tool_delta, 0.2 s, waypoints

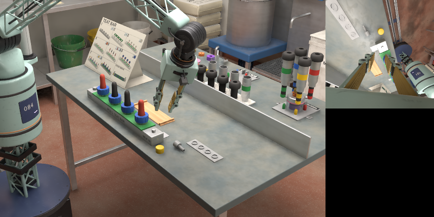R 4 762 1452, -26 92 30, -96 -22 -14, 43. Base. Camera 939, 0 47 88, 100 0 0

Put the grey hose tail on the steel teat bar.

R526475505498493480500 B500500500
